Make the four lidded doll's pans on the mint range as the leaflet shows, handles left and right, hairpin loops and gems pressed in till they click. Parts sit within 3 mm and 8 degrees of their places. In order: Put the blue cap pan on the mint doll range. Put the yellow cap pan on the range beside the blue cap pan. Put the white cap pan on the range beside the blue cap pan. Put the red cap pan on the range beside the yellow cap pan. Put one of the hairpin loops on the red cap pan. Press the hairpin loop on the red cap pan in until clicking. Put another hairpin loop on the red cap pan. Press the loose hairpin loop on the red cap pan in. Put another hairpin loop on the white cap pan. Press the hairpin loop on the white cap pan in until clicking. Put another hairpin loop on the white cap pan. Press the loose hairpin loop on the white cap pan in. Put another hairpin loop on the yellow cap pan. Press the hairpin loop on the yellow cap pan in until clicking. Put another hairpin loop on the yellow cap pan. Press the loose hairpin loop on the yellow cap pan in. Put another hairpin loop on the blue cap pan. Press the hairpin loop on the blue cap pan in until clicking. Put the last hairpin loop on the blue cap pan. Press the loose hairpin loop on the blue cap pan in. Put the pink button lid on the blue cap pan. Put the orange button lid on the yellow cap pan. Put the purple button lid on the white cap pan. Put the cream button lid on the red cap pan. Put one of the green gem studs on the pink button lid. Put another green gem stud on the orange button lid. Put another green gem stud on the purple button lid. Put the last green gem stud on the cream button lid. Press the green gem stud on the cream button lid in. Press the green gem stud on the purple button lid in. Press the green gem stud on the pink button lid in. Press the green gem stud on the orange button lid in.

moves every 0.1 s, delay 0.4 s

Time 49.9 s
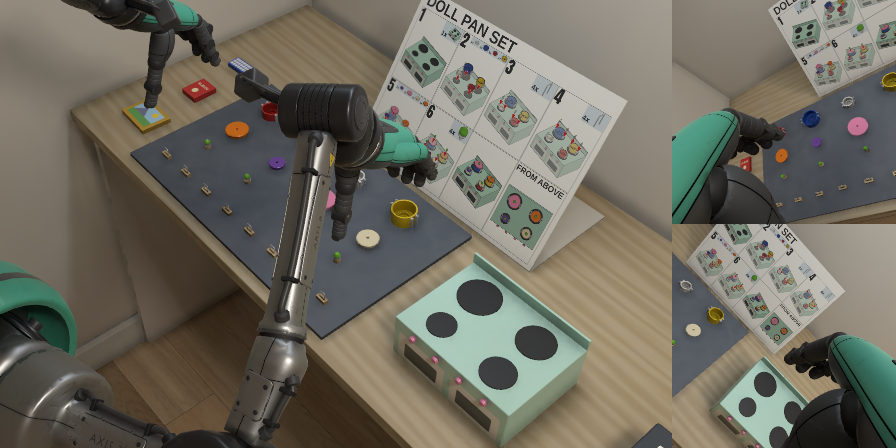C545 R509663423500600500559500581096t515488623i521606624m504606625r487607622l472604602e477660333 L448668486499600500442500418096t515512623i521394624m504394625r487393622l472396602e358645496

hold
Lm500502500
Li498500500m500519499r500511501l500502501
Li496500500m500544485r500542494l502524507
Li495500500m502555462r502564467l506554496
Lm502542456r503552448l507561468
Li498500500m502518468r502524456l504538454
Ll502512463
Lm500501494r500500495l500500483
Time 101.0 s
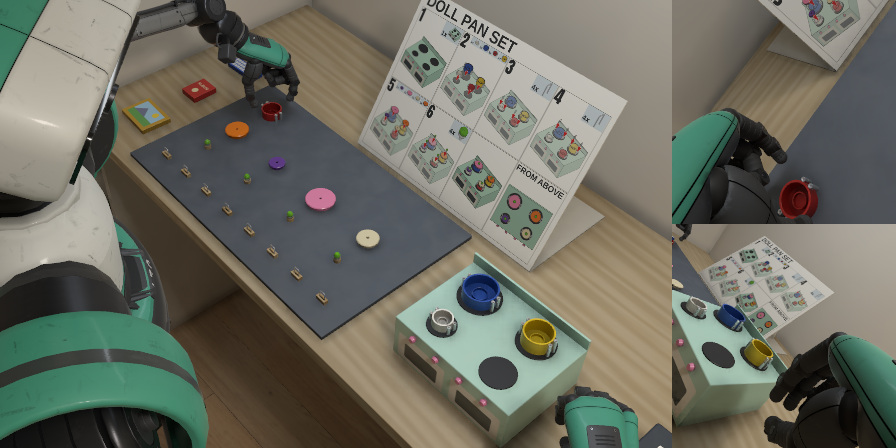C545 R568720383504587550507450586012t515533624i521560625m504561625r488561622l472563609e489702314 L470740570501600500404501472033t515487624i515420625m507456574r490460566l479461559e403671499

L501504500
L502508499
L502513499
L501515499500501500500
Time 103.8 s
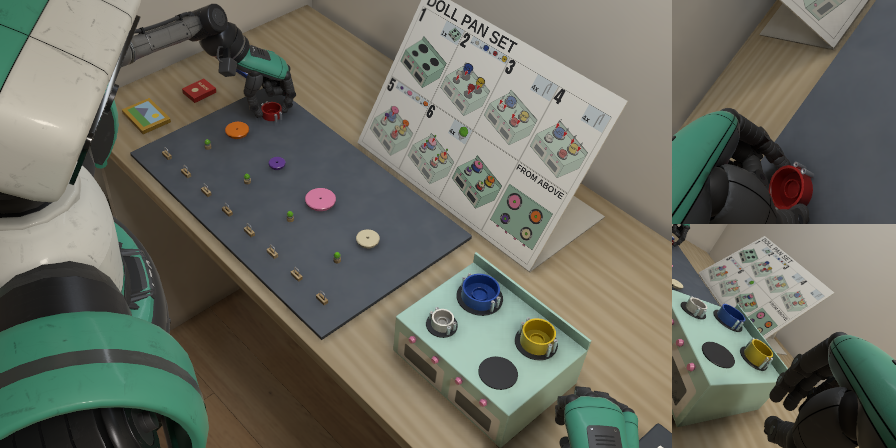C545 R568720383504587550507450586012t515533624i521560625m504561625r488561622l472563609e489702314 L470748572500600500404500473020t515478624i515430625m507456569r490460561l479461555e409675498

L510476481
L516481469e471479503
L521488460m500499499r499499499l500499499
L524491454
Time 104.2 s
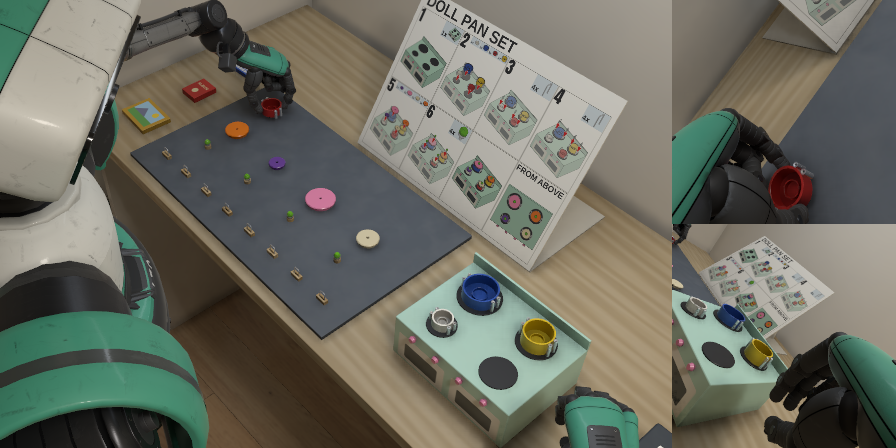C545 R568720383504587550507450586012t515533624i521560625m504561625r488561622l472563609e489702314 L470745571500600500404500473020t515478624i515430625m507456565r490460558l479460553e406674498

L526491452499500499500
L527491451r500498499l500499500
L527491450
L527491450
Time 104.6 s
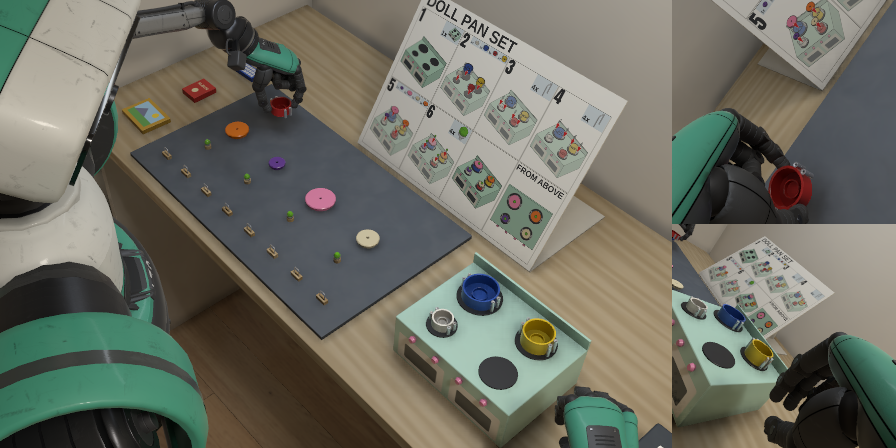C545 R568721383504587550507450586012t515533624i521560625m504561625r488561622l472563609e489702314 L477737559500600501404500473020t515478624i515430625m507456563r490459557l478459551e395666499

L526491451
L526491451
L527492451499500499500
L527492450
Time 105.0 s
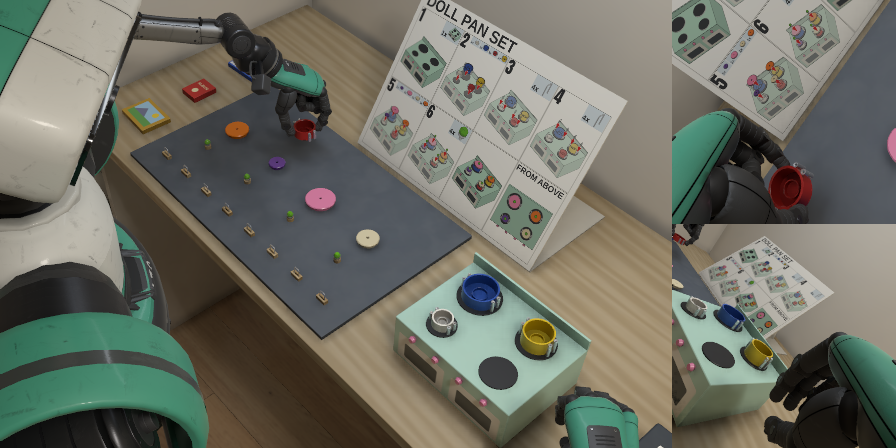C545 R568720383504587550507450586012t515533624i521560625m504561625r488561622l472563609e489702314 L488734538500600501404500473020t515478624i515430625m507455562r490458556l478458551e392657501

L527492450
L526491451499501500500
L526491451
L526492451
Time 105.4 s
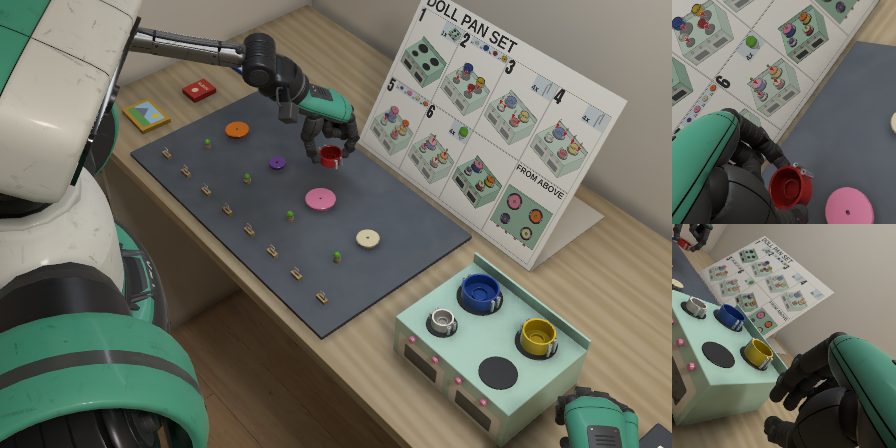C545 R568720383504587550507450586012t515533624i521560625m504561625r488561622l472563609e489702314 L501730514500600501404500472020t515478624i515430625m507455562r490457556l478458551e395664500

L527492451
L526491450
L526491450
L526492451
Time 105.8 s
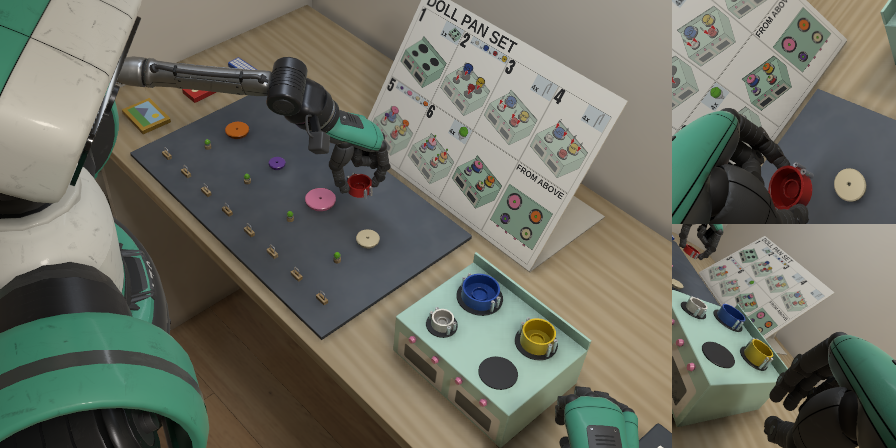C545 R568720383504587550507450586012t515533624i521560625m504561625r488561622l472563609e489702314 L510727496500600500404500473020t515478624i515430625m507455562r490457556l478458551e402675497

L526493451
L525495451
L526496450
L526497450
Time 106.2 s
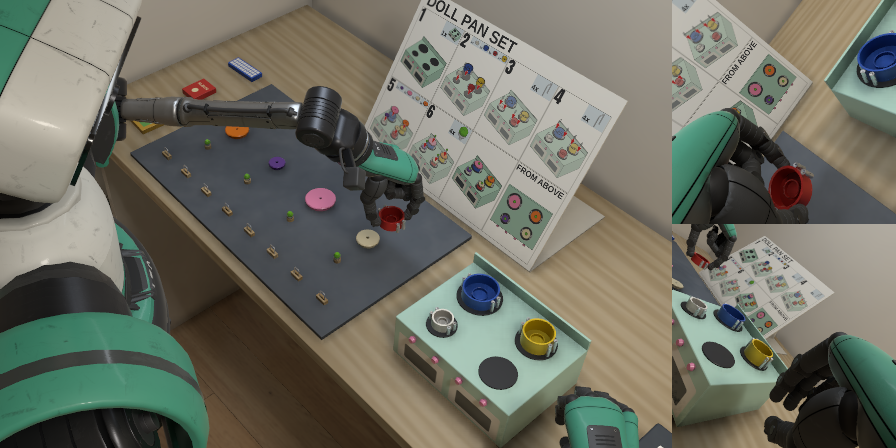C545 R568720383504587550507450586012t515533624i521560625m504561625r488561622l472563609e489702314 L523723472500600500404500473020t515478624i515430625m507455562r490457556l478458551e421690487

L526498451
L525499451e536502471
L525499451
L524499453
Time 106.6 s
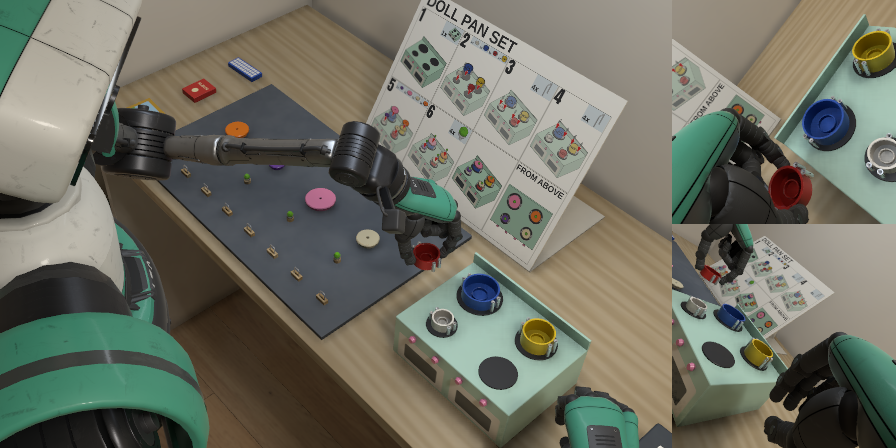C545 R568720383504587550507450586012t515533624i521560625m504561625r488561622l472563609e489702314 L535721450500600500404500472020t515478624i515430625m507455562r490457556l478458551e438696476

L522501456
L518508464
L513516474
L507518486
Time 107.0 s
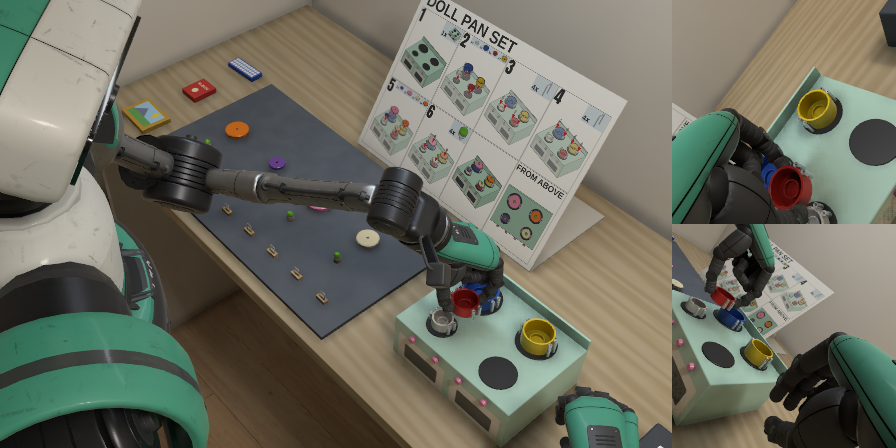C545 R568720383504587550507450586012t515533624i521560625m504561625r488561622l472563609e489702314 L544721432500600500404500472020t515478624i515430625m507455562r490457556l478458551e449696466

L502516495
L500509500
L499503501
hold
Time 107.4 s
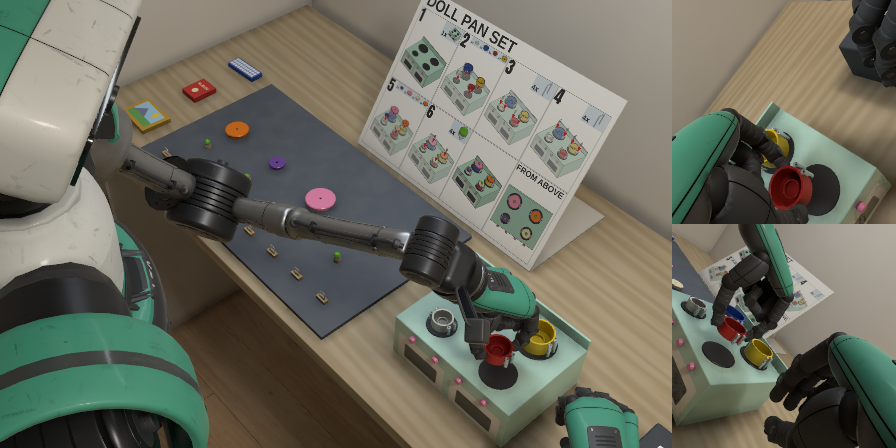C545 R568721383504587550507450586012t515533624i521560625m504561625r488561622l472563609e489702314 L553724416500600500404500472020t515478624i515430625m507455562r490457556l478458551e458696454

hold
L500501500501499500500
L501503500
L501504500501499501500
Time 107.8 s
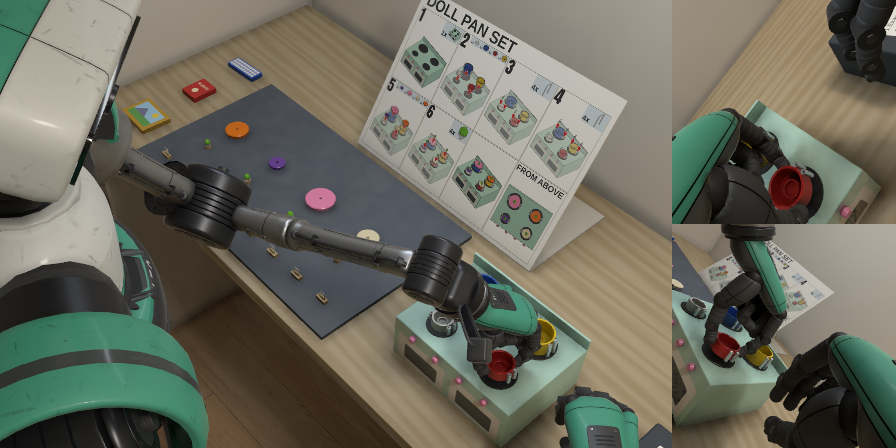C545 R568720383504587550507450586012t515533624i521560625m504561625r488561622l472563609e489702314 L553729415500600500404500472020t515478624i515430625m507455562r490457556l478458551e458697453

L500504500t501493499i501507499
Lt500498500i500502500
L499501500t500501500i500499500
Lt500501500i500499500
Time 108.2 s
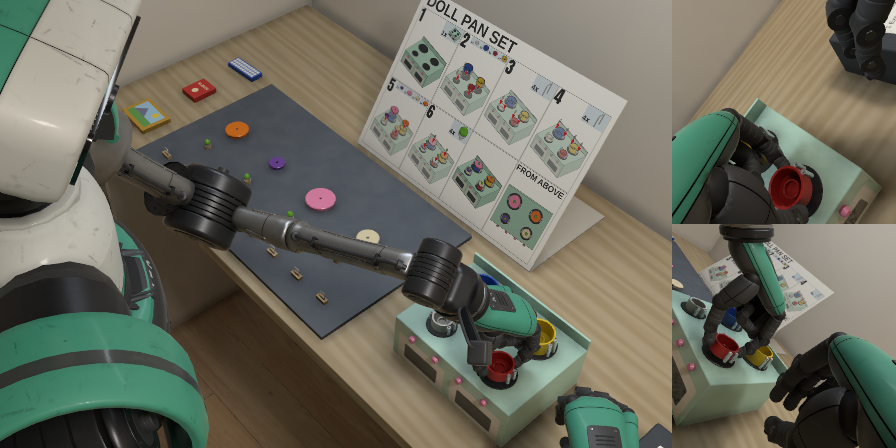C545 R568720383504587550507450586012t515533624i521560625m504561625r488561622l472563609e489702314 L553729415500600501404501471020t515478624i515430625m507455562r490457556l478458551e458697452

Lt500502500i500498500
Lt500502500i500498500
L500500500t500505500i500495500m500500502r500501501l500501501
Lt500504500m500501506r500501502l500500503
Lm500502507r500502506l500501504
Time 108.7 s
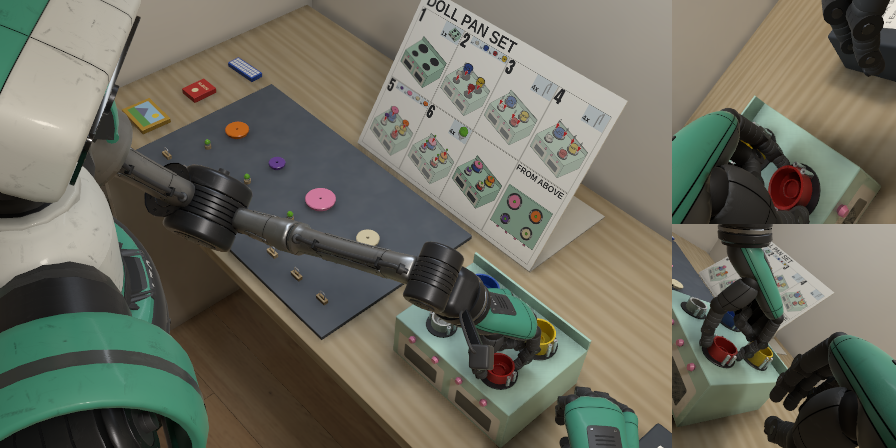C545 R568720383504587550507450586012t515533624i521560625m504561625r488561622l472563609e489702314 L553730415500600501404500471023t515479624i515428626m507455562r490457556l478458551e458697452

Lm500501507r500501504l501502506
Lm500500506
Lr500502503l501501502
Lr500502503l500500502
Lr500501503
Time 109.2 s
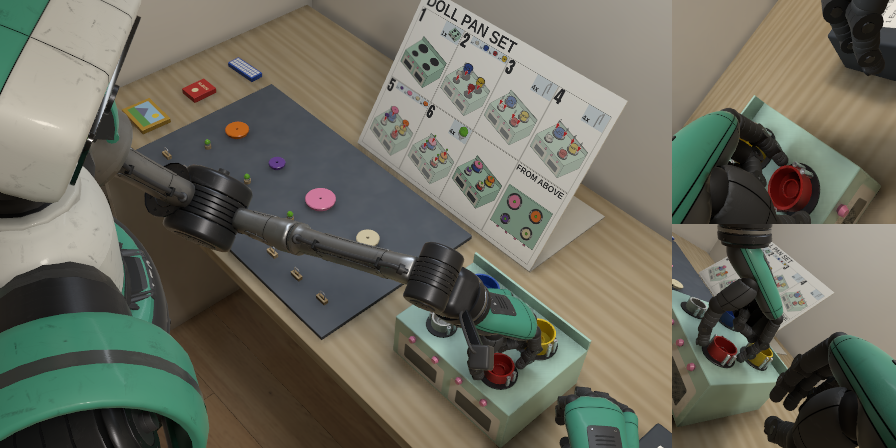C545 R568720383504587550507450586012t515533624i521560625m504561625r488561622l472563609e489702314 L553731415499600501404500471029t514484624i515423626m507456568r490459558l478458553e458697452

Lm500500501
L500499500r500499501l501500501
L500496500r500499501
L500491500r500499501
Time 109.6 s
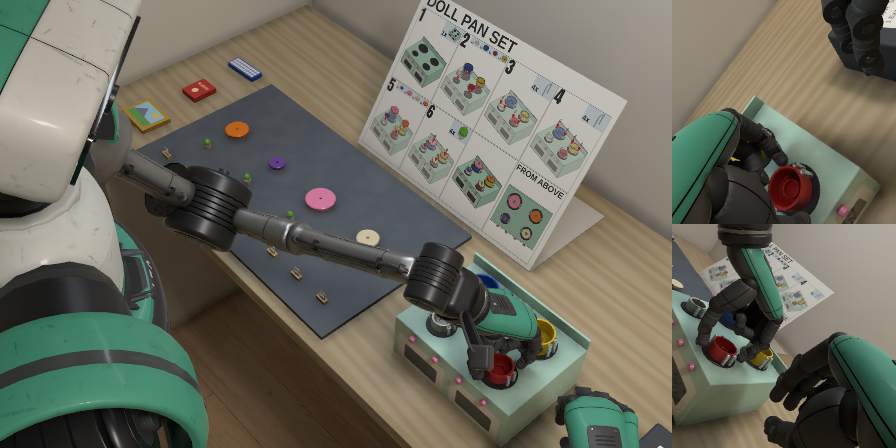C545 R568720383504587550507450586012t515533624i521560625m504561625r488561622l472563609e489702314 L553731415500600501404500471029t514484624i515423626m507456573r490461563l478460558e458697452

L500484500r500500501
L500479500r500500501
L500481500e506494503
L500487500
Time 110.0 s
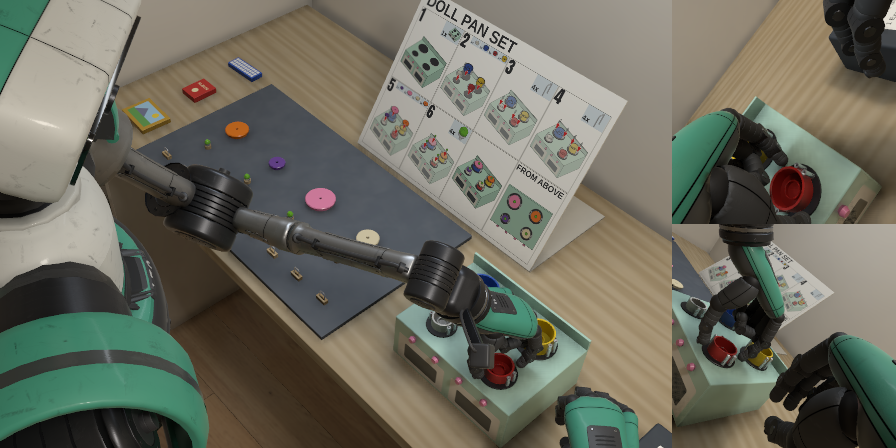C545 R568720383504587550507450586012t515533624i521560625m504561625r488561622l472563609e489702314 L553729415499600501404500471029t514484624i515423626m507457574r490460565l479460559e458697452

L500494500
hold
L500499500
hold
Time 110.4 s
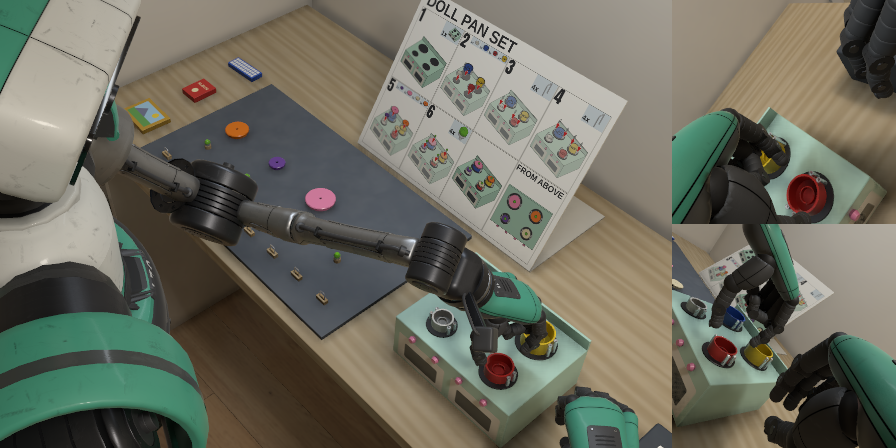C545 R568720383504587550507450586012t515533624i521560625m504561625r488561622l472563609e489702314 L553722415500600501404500471029t514484624i515423626m507456574r490460566l479460559e460695452

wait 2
Li500498500
Lt501507501i500491501
Lt501517501i500482501
Lt500524499i500476498
Lt500521498i500481497
hold
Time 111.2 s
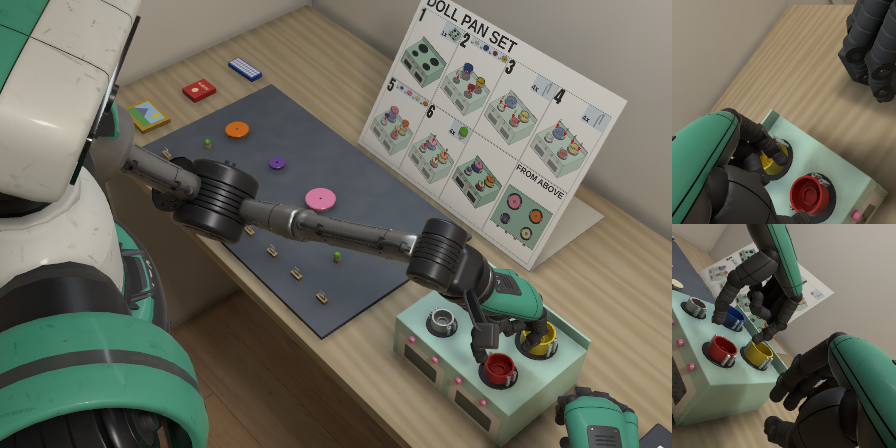C545 R568720383504587550507450586012t515533624i521560625m504561625r488561622l472563609e489702314 L553721415500600501404500471029t514484624i515423626m507456574r490460566l479460559e461694453

Lt500506499
hold
hold
L495500504500499500500t500495502i500505502
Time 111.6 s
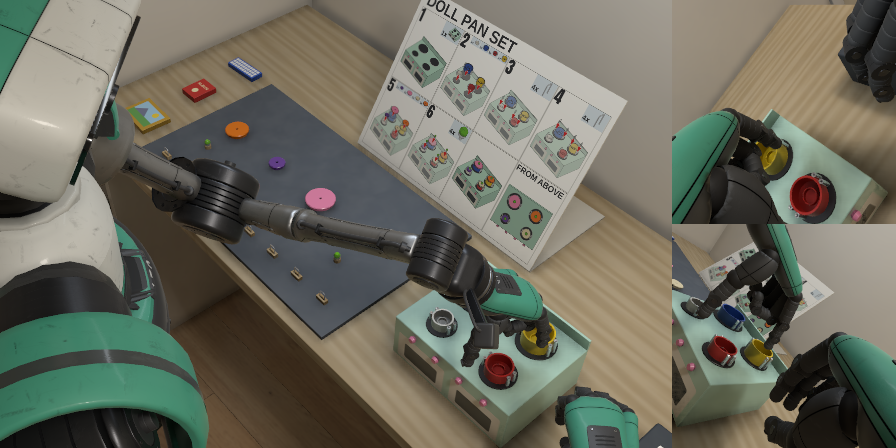C545 R568720383504587550507450586012t515533624i521560625m504561625r488561622l472563609e489702314 L553721415500600501404500471068t515509624i515396624m507456574r490460566l479460559e461694453

L488500509500497500500t500489502i500511502
L477501516501495499500t500488501i500511501
L468502522501494499500t500488500i500512498
L461502527500493499500i500511492
L458502529500492499500i500513484
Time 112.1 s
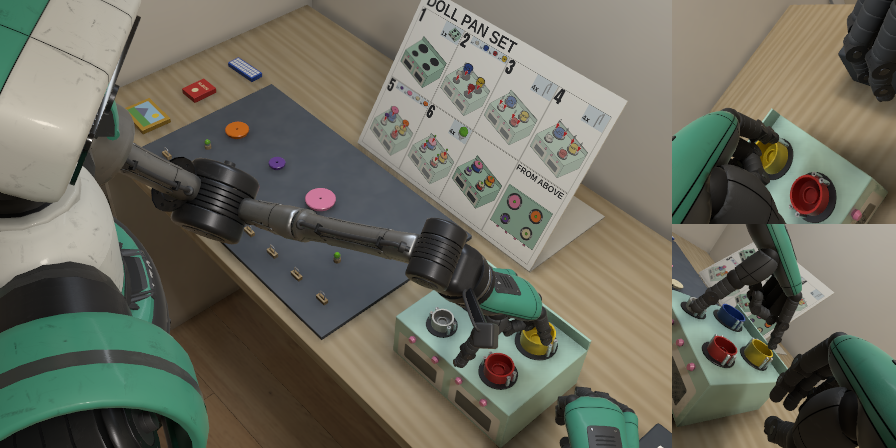C545 R568721383504587550507450586012t515533624i521560625m504561625r488561622l472563609e489702314 L553721416499600501404500470071t515512623i515395624m507456574r490460566l479460559e460695453

L457502530500491499500t500500497i501511485e463506525
L457503530501491500500t500496493i501509490e462502525
L457506530501491500500t501490486i502510497
L458509530500491500500t500489484i501510499
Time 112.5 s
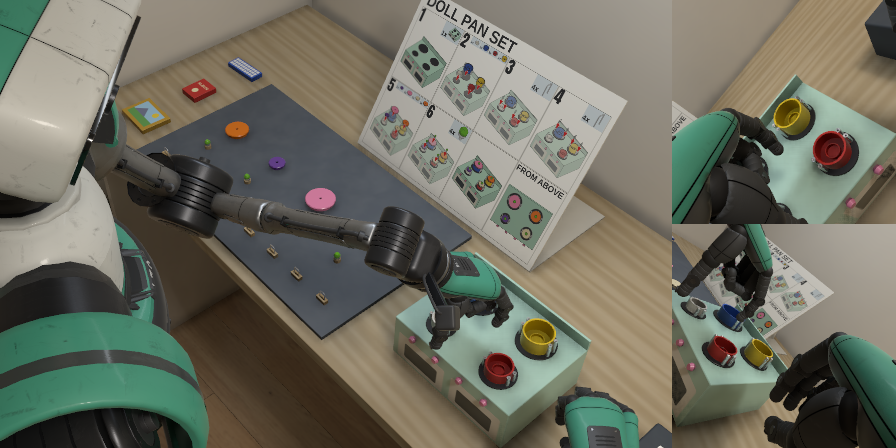C545 R568720383504587550507450586012t515533624i521560625m504561625r488561622l472563609e489702314 L540722425501600502407502462046t515496626i515413623m507456574r490460566l479460559e449699461

L459516529500491500500t501490488i502512500
L460522527501491499500t501491494i501505500
L463527526501491499500t501490498i500505500
L466530524501491500500t501489500i500503500e461486514
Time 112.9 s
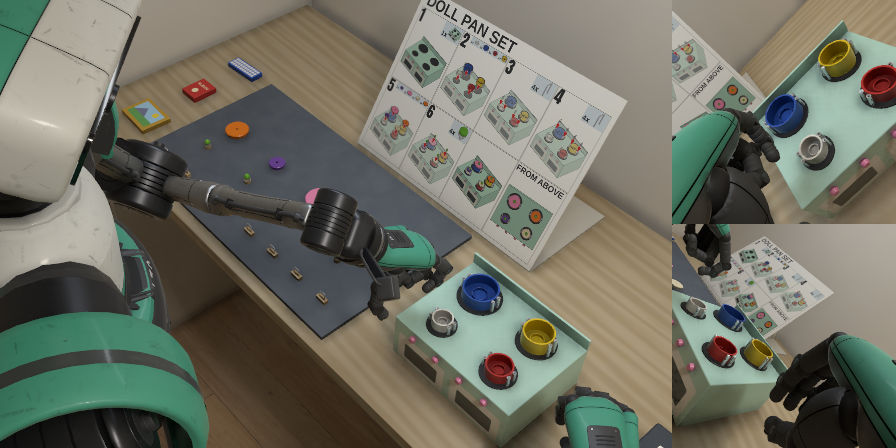C545 R568720383504587550507450586012t515533624i521560625m504561625r488561622l472563609e489702314 L522723437503600503413504450034t516491618i516426608m507456574r490460566l479460559e431701471

L468531521500492500500t501492500e467485512
L472529519500493499500t500497500e471486509
L480521514501495499500t500503499i501502499m500500498r500500499l500500499
L488512508501497500500t500499500i500500499m499500500r500499500l500501500
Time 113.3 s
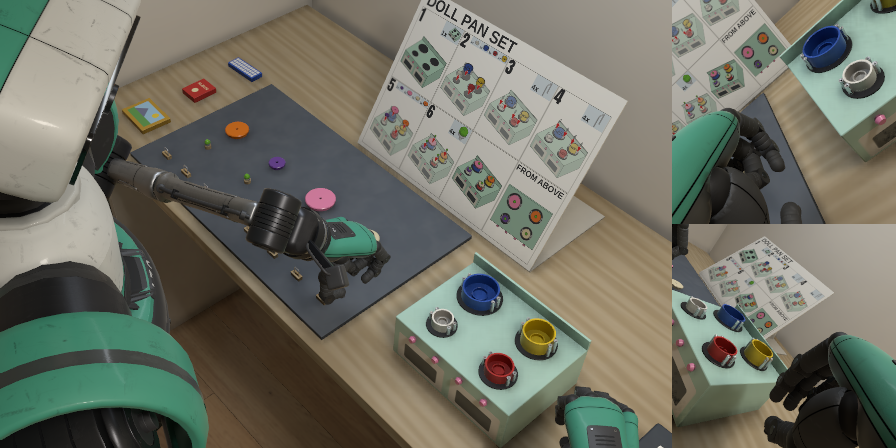C545 R568720383504587550507450586012t515533624i521560625m504561625r488561622l472563609e489702314 L505732449505600504421506439016t517478606i518436608m507456574r490460566l479460559e411698478

L494506503t501496500i500499500
L498502501500499500500t500496500m500500501r500500501
Lt500500499i500501500
Lt500501499m500500499r500500499l500499499
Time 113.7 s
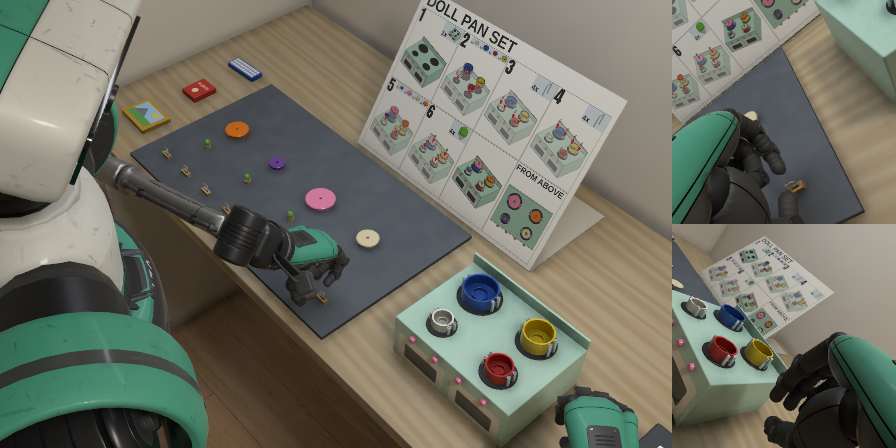C545 R568720383504587550507450586012t515533624i521560625m504561625r488561622l472563609e489702314 L493744458505600505428508431009t517472606i518440607m507456573r490460566l479460559e398692483

Lt500500499i500501500m499500500r499500500l500499500
L502501502t500498500m500500499r500500498l500500499
L504504504m500500498r500500498l500500499
L506508506i500501500l500500498
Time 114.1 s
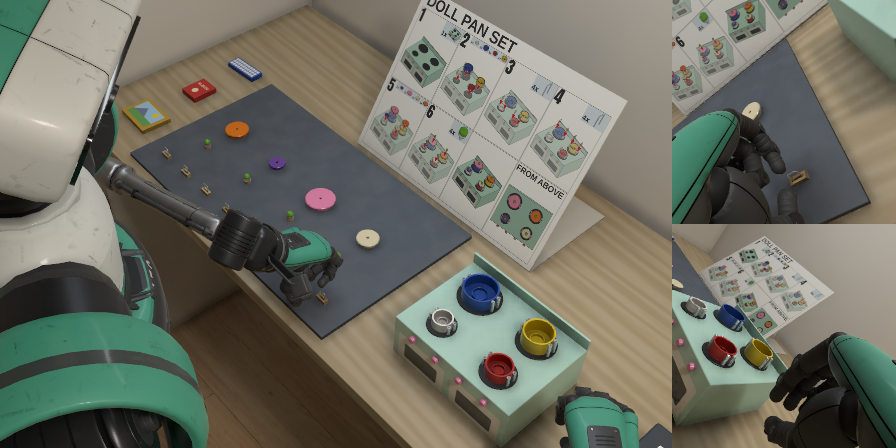C545 R568720383504587550507450586012t515533624i521560625m504561625r488561622l472563609e489702314 L492745458505600505429508430006t517469606i518439607m506457574r490460566l479461559e398692483

L507511507t500499501i500499500m500500501r500500502l500500501
L505510505r500500502
L501508502m500500502
hold
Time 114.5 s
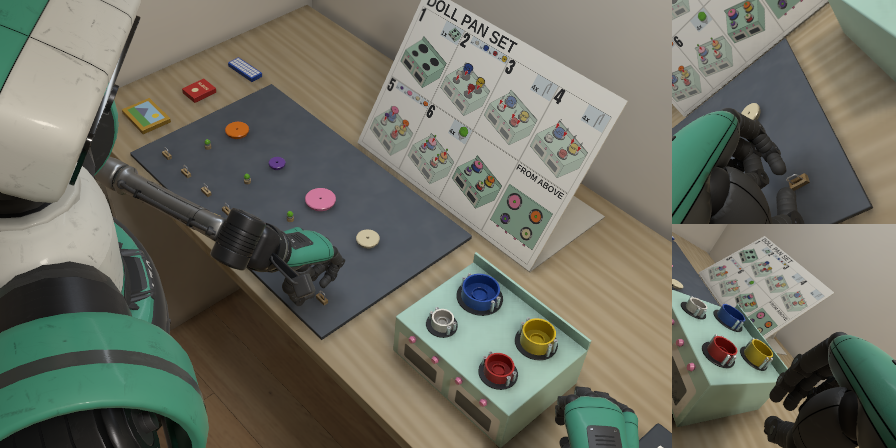C545 R568720383504587550507450586012t515533624i521560625m504561625r488561622l472563609e489702314 L493746460505600505429507430005t518468606i518440608m506457572r490460564l478461558e398692483

L500501500
L500500500
Lt500495499i500505500
hold
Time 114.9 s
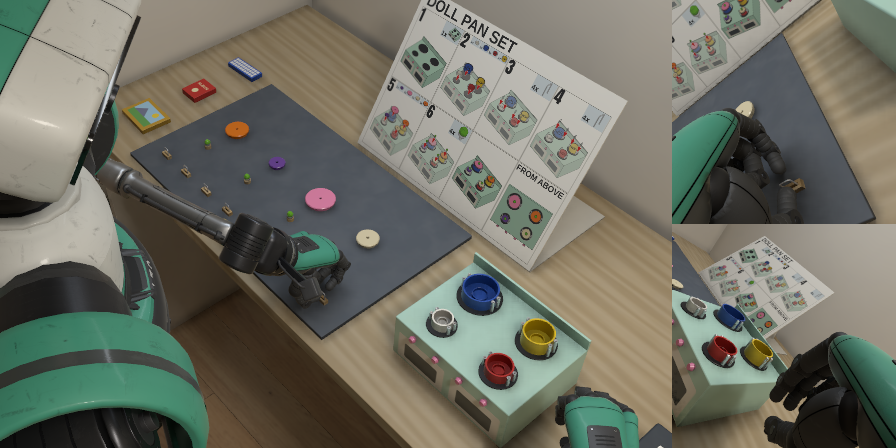C545 R568720383504587550507450586012t515533624i521560625m504561625r488561622l472563609e489702314 L494750461505600505429507430004t517467607i518439608m506457574r490460566l478461559e399693482

Lt500496500i500505500
Li501505500
Li501505500
Lt500499500i501505500
Lt500498500
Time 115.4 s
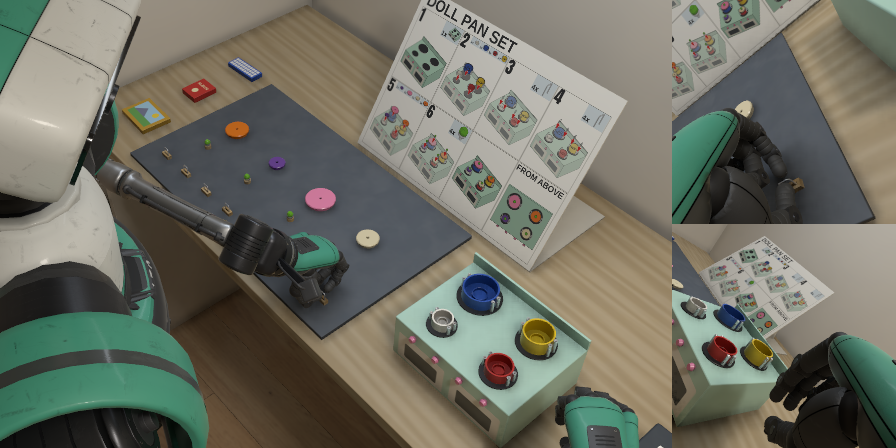C545 R568720383504587550507450586012t515533624i521560625m504561625r488561622l472563609e489702314 L494750461505600505429507430000t518463606i518442608m506457574r490460566l478461559e399693482

Lt500499500i500501500
Lt500499499i500501499m500500499r500500499l501500499
Lm500500498r500500498l501500498
Lt500498499i500502499m500500497
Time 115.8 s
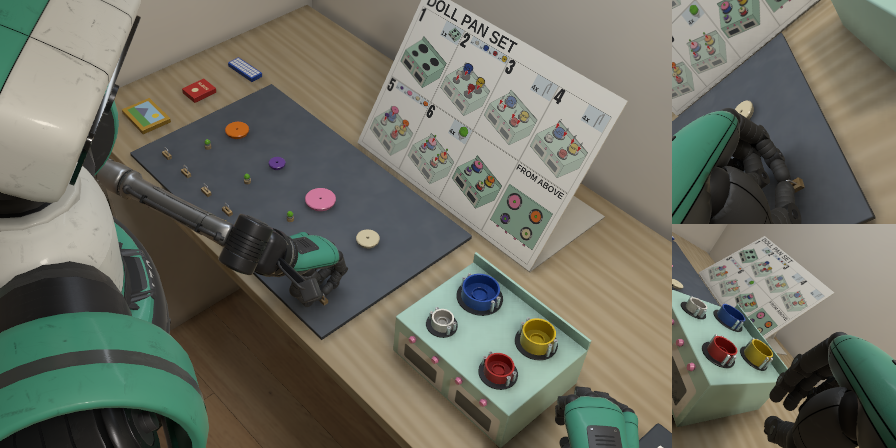C545 R568720383504587550507450586012t515533624i521560625m504561625r488561622l472563609e489702314 L494750461505600505429507430000t517462607i519448608m506457574r490460566l478461559e399693482

Lr500500498
Ll500500499
hold
hold
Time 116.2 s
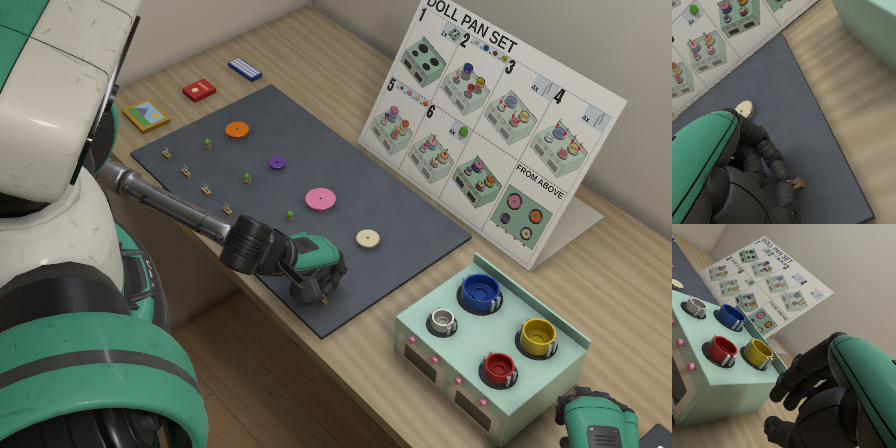C545 R568720383504587550507450586012t515533624i521560625m504561625r488561622l472563609e489702314 L494750461505600505429507430000t517462606i519448608m506457572r490460564l479461558e399693482

L500496500
L500491500
L500487500500503500500
L501484499500507500500
L506478496500512500500
L512473492500515499500
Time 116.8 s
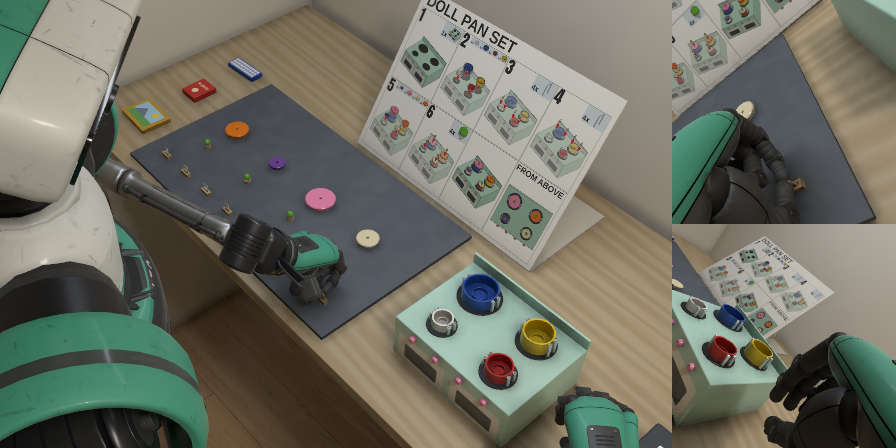C545 R568720383504587550507450586012t515533624i521560625m504561625r488561622l472563609e489702314 L494749461505600505429507430000t517461606i519448608m506457571r490460563l479461557e399693482

L518473486500517499500
L522476482500518499500
L524477480500519499500e521498506
L525477480499519499500
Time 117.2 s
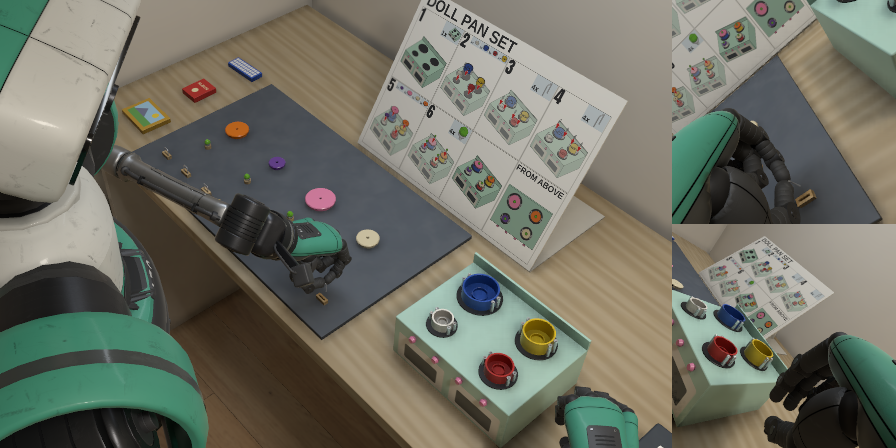C545 R568720383504587550507450586012t515533624i521560625m504561625r488561622l472563609e489702314 L497740460507600505418508443000t517461606i519448608m506457571r490460563l479461557e400688487

L526478481499518499500
L526481480499518499500
L527486479500518499500
L528490478500518499500
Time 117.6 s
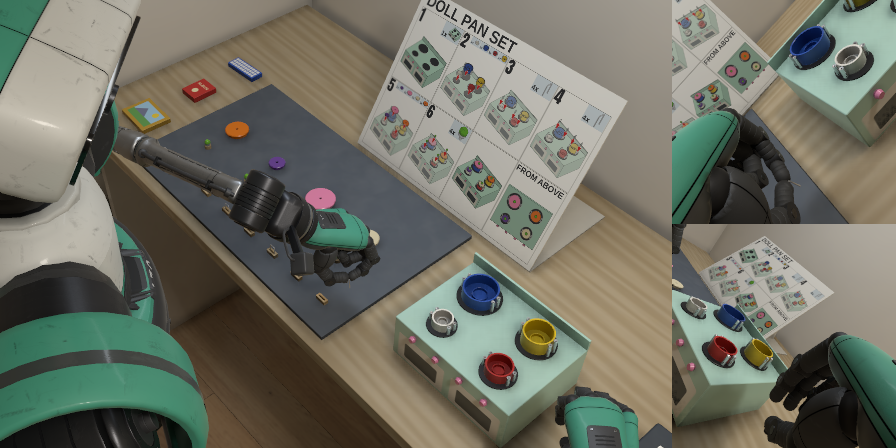C545 R568720383504587550507450586012t515533624i521560625m504561625r488561622l472563609e489702314 L507730451508600503406509467000t517461606i519448608m506457571r490460563l479461557e408688489

L529494477500518499500
L530497476499518498500
L531498476499518498500
L530499476500518499500
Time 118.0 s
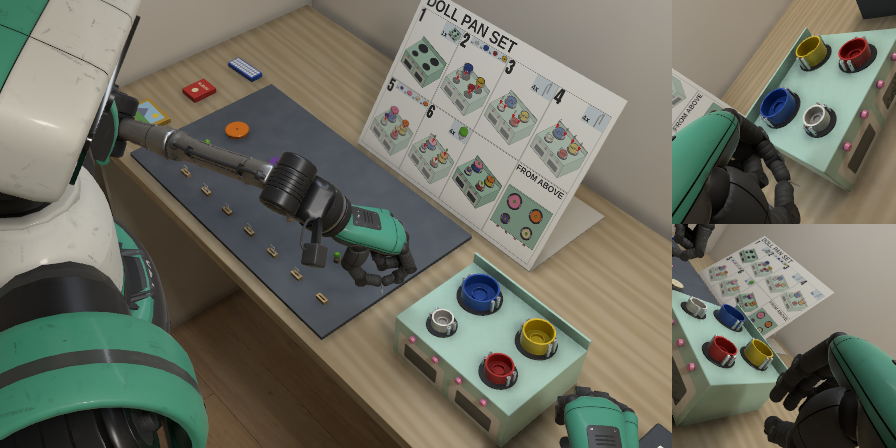C545 R568720383504587550507450586012t515533624i521560625m504561625r488561622l472563609e489702314 L517724443509600501401509491000t517461606i519448608m506457571r490460563l479461557e416689488

L530500476500518499500
L531500476499518498500
L531500476499518498500
L530500476500518499500
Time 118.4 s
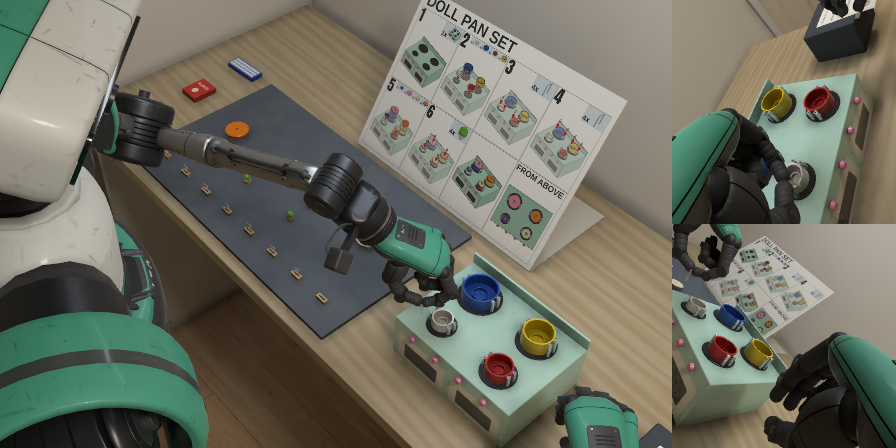C545 R568720383504587550507450586012t515533624i521560625m504561625r488561622l472563609e489702314 L531723433510599498402510518000t517461606i519448608m506457571r490460563l479461557e430691485

L530500477500518499500
L529500478500517499500
L524502481500514499500
L519503485500511499500
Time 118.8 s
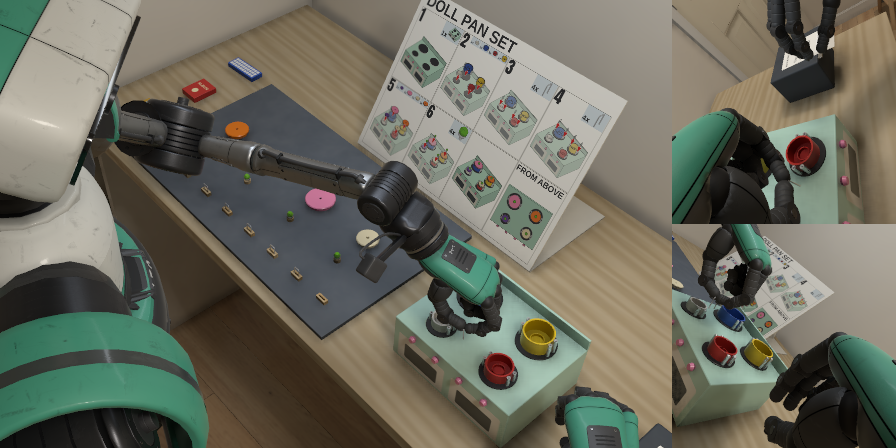C545 R568720383504587550507450586012t515533624i521560625m504561625r488561622l472563609e489702314 L544723422510599495411511544000t517461606i519448608m506457571r490460563l479461557e444690479

L511508491499507499500
L504511497
L501508500
L500503500
